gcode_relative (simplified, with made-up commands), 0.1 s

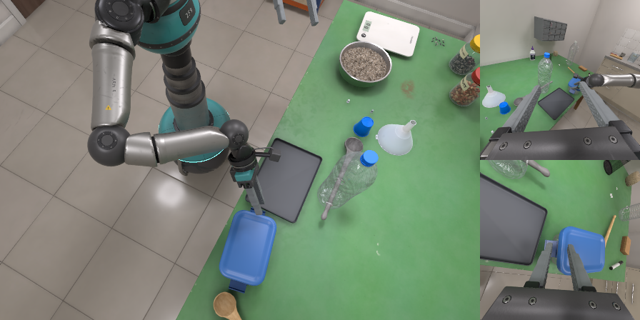R 480 -346 101, 52 -35 -78, 16 -86 49, 30. L 381 30 381, 58 -76 -29, -71 -64 29, 80. Camera 519 -559 908, -17 35 -92, 89 45 1

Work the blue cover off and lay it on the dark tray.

T1 G91 G1 X0.3 Y-4.7 Z-0.3 A2.8 B0.0 C0.4 S30.2
